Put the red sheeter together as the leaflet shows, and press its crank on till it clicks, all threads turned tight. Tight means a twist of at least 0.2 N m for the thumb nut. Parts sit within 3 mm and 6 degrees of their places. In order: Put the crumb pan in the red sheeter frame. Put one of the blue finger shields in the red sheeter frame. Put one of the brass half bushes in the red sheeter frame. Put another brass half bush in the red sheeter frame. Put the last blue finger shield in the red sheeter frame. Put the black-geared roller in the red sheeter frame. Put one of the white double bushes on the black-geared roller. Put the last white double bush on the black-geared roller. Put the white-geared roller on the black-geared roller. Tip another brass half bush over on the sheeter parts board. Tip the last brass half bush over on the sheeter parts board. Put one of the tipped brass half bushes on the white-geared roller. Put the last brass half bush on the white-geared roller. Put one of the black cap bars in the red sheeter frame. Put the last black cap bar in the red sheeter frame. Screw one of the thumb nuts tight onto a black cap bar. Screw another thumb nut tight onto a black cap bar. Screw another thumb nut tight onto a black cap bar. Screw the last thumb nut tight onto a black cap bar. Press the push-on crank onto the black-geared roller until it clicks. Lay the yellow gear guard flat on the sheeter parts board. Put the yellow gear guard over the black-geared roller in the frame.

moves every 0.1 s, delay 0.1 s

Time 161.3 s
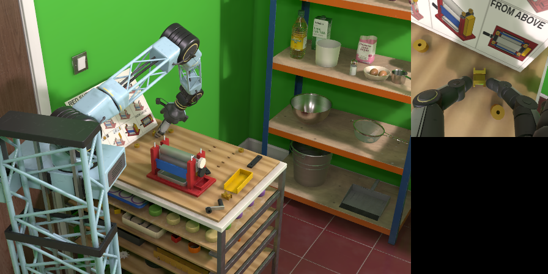C530 R442826818446582516519493598022t500476676i530624657m500521678r470625657e472684728

Rt500502499i500499501m500494498r500499501
Rt500506498i500493506m500489496r500493506
Rt500505498m500493497
Rt500506498i500492506m500493497r500492506
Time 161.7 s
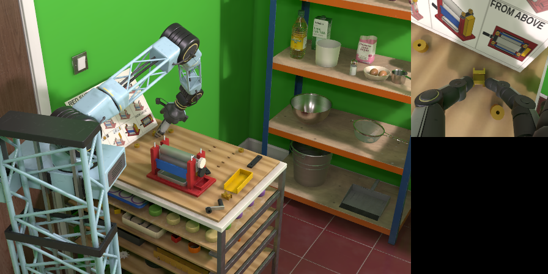C530 R442826818446582516519493598019t500477676i530623658m500519678r470623658e472684728

Ri500492506r500492506
Ri500492506r500492506
Ri500492505r500492505
Ri500492505r500492505
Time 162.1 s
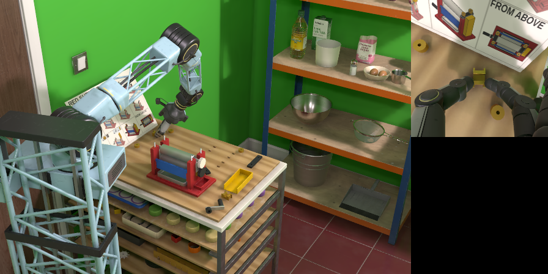C530 R442826818446582516519493598019t500477675i530613666m500519678r470613666e472684728

Ri500492505r500492505
Ri500492505r500492505
hold
hold
